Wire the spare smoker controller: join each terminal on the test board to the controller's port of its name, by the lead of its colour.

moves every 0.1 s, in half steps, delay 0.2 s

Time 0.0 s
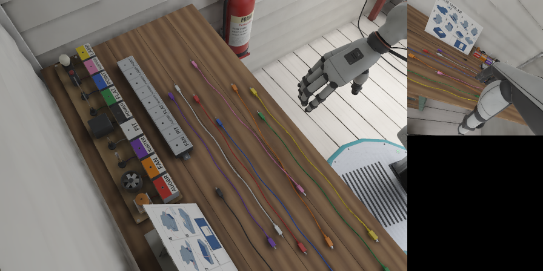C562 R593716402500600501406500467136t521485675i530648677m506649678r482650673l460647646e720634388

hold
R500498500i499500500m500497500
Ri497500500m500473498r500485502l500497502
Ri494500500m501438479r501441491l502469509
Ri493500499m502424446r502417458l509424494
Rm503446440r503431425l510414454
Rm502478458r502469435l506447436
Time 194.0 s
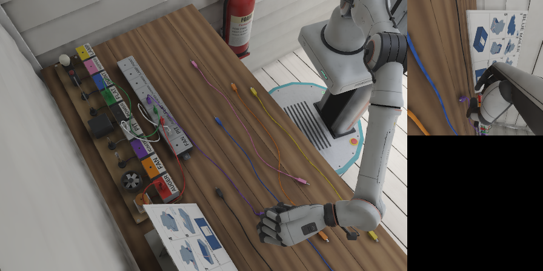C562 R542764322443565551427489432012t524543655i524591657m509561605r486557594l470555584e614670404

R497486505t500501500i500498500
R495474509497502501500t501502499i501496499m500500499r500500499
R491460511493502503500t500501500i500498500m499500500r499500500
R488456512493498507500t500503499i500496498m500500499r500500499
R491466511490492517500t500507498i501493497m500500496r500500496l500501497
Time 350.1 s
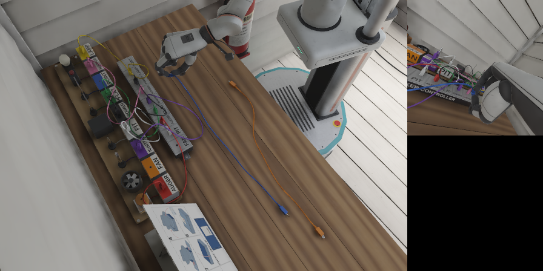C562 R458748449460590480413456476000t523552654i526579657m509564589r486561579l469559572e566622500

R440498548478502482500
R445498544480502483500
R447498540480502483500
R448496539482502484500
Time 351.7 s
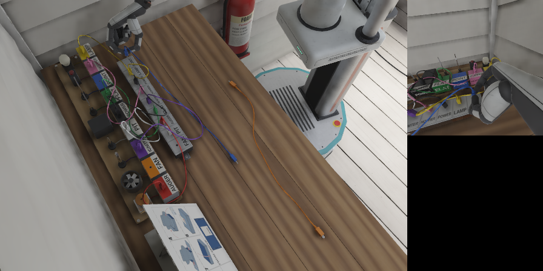C562 R419757478503577436400501496000t523552654i527579657m509564589r486561579l469559572e534650520

R503500499t504521489i503480487m500500499r500500499l500501499
Rt503516491i502484490m500501498r500501497l500501498
Rt503512494i501488493
Rt503511495r499501499
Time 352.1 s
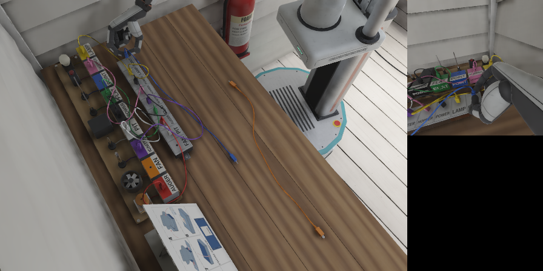C562 R419759478502577436400500497000t523552654i527579657m509564588r486561579l469560572e534651520

Ri502489494m500500501r499500501l501500501
hold
R504498498
hold
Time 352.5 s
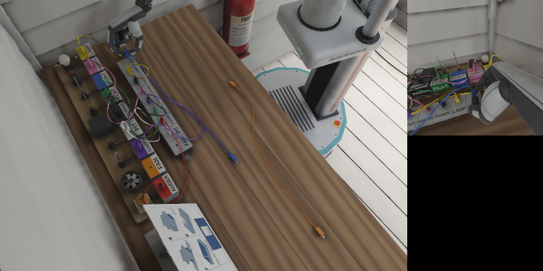C562 R419759478502577436400500497000t523551654i526579657m509565587r485562578l468560571e534651520

hold
hold
R500504500498500499500
R498512499
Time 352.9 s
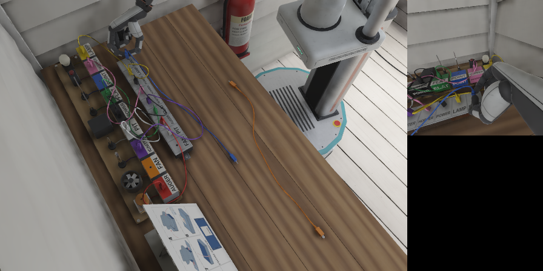C562 R420759478502577436400500497000t523551654i526579657m509565588r485562578l468560571e534651520

R493516493498500499500m500499501r500500501l501499501
R487512487497500498500
R486508484
R490508489497500501500
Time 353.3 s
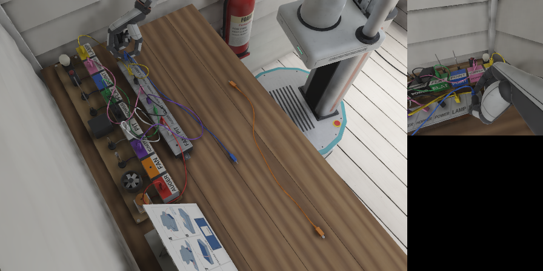C562 R417762476504576435400502497000t523551654i526579657m509564588r485562580l469559572e531655519

R494508494497500501500
R499510497
R501508498
R503506499t503515493i503485491
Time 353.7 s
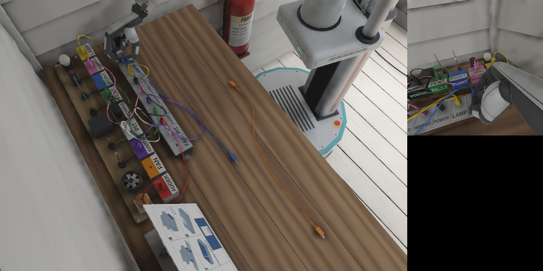C562 R416764475504575434400502496000t524551654i526579657m509564588r485562580l469559572e530658519

Rt503518492i504483490
Rt503520490i504480488
Rt504523488i505478486
Rt504525487i505476485
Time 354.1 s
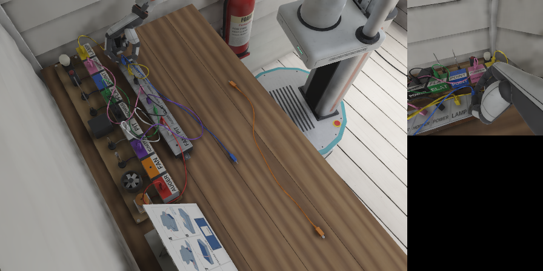C562 R416765475504575434400502496000t524551654i526579657m509564588r485562580l469559572e529658519

Rt504526486i505475483
R500506500
R501510498
R501510498
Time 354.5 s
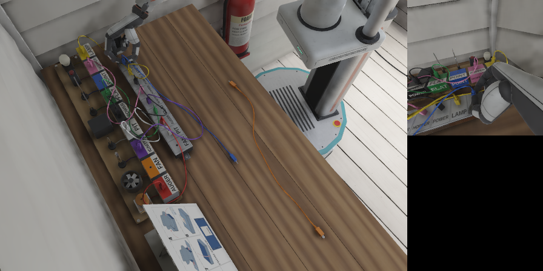C562 R416765475504575434400502496000t524551654i527578657m509564589r485562580l469559572e529658519

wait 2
R503504499t504526486
Rt503519490i503483488m500499504r500499502l501499502
R503502499t501506497i500497496m500497510r500498504l501497507
R503498499t501496500i499508499m500500511r500496512l501498508
